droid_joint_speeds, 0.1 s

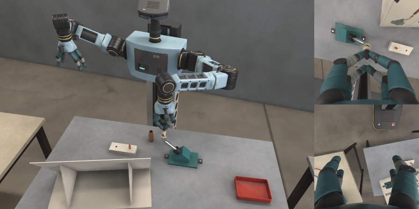R joints 152 70 -116 107 -60 115 129, 363 -333 327, 0 0 -100, 0 100 0, 112, tips 19 -66 131, 19 66 131, -19 66 131, -19 -66 131. L joints 108 48 -93 98 -77 99 -15, 479 207 202, 0 0 -100, 42 -91 0, 3, tips 18 11 129, 19 -9 130, -19 -5 130, -19 5 129. Torso joints 670. Base. Camera 1244 455 972, -73 -27 -63, -35 94 1

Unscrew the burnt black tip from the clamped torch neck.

[0.00, 0.00, 0.00, 0.00, 0.00, 0.00, 0.00, 0.00, 0.000, 0.000, 0.000, 0.000, 0.000, 0.000, 0.000, 0.000, 0.000, 0.000, 0.000, 0.000, 0.06, -0.15, -0.12, -0.18, 0.05, -0.05, 2.02, 1.00, 0.000, 0.000, 0.000, 0.000, 0.000, 0.000, 0.000, 0.000, 0.000, 0.000, 0.000, 0.000, 0.000, 0.000, 0.000, 0.00]
